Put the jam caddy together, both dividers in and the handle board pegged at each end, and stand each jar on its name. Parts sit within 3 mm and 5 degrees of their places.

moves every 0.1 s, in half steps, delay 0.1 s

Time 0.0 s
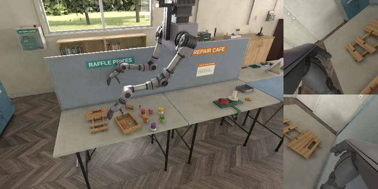C530 R421687634500600500405500470096t515488623i526605624m505606625r484606622l460602603e523646653 L441701515500600500595500530096t515512623i526395624m505394625r484394622l460398603e539639549

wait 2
Rr501490501l500498501
Rr504458494l505476507
Rr505437467l511447495
Rr503450447l512440467
Rr501479458l507463454
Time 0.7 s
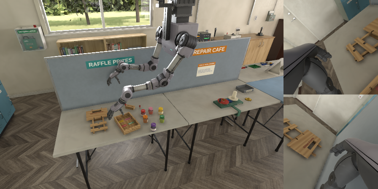C530 R421687634500600500405500470096t515488623i526605624m505606625r489549602l469559605e523646653 L441701515500600500595500530096t515512623i526395624m505394625r484394622l460398603e539639549

Rr500497480l501491466
Rr500499493l499502485
Rr500500495l500501494
R500492492497498500500t500503501i500497501m500496500 L498490493499500501500
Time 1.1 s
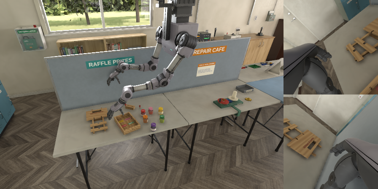C530 R421687634500600500405500470096t515488623i526605624m505606625r489539569l473538562e523646653 L441701515500600500595500530096t515512623i526395624m505394625r484394622l460398603e539639549

R496478478494496500500t500507501i499493501m500493500 L492474482496498504500
R493462461492494500500t500510501i499490501m500490500 L486454468495498509500
R491450445487492499500t500511500i499490500m500490500 L481436456492496512500
R490436431483490501500t500510500i499491500m500489500 L478418444488496516500
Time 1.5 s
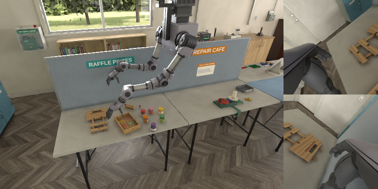C530 R420681628500600495406498467085t515497624i525596626m505597625r489540566l473538560e520646649 L439694510495600497595505531096t515512623i526395624m505394625r484394622l460398603e539639547

R488426421482490499500t500510500i499490500m500489500 L473408437487496518500
R486420417479488500500t500511500i499490500m500489500 L473404435487494518500
R485418416479486500500t500511500i499490500m500489500 L472402433487494518500
R488418416479486500500t500505500i500499500m500498500 L472402433488494519500
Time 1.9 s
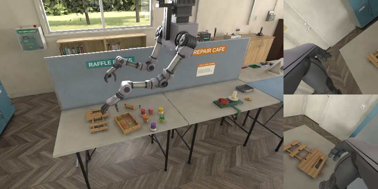C530 R417665610501598480409493459059t515510624i524583626m505583625r489540566l473538560e513642640 L432674496483598487592521533096t515512623i526395624m505394625r484394622l460398603e536638541

R488422416479488500500t501518498i499493499m500492498r500500498l500500498 L472406433487494518500
R486422414479488500500t499500500i500497500m500498500r500500499l500500499 L475410439487496518500
R485420416479488500500t500499500i500499500m500499500r500500501 L478420447488496516500
R486420414479488500500i500500501m500501501r500500501l500500501 L483436457491496513500
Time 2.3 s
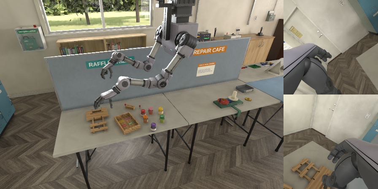C530 R414647591503594466413486453043t515519624i523577625m505577625r489540565l473538559e505636629 L426653482470593477587536534096t515512623i526395624m505394625r484394622l460398603e532635533

R486422417479488500500t500499500i500499500 L486454468495498509500
R488428424480488501500m500499500 L492476482496500504500
R490436434483490501500
R493452448487492499500 L500500500
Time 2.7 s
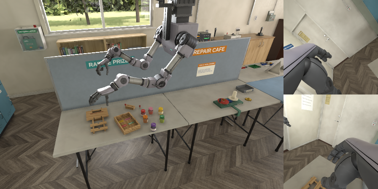C530 R411631572507588453418478447046t515516624i523577626m505578625r489540566l473538559e498629620 L423644476466590473584542533096t515512623i526395624m505394625r484394622l460398603e530633530

R494462459489494500500
R495478476
R498492493497500500500
hold
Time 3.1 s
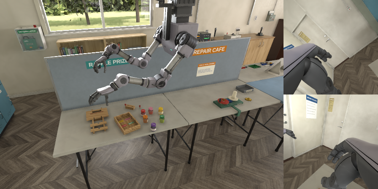C530 R410624565509585448420475446046t515516624i523577626m505577625r489540566l473538559e496626617 L423644476466590472584542533096t515512623i526395624m505394625r484394622l460398603e530633530

hold
hold
B500500503
B500499511
B500497521
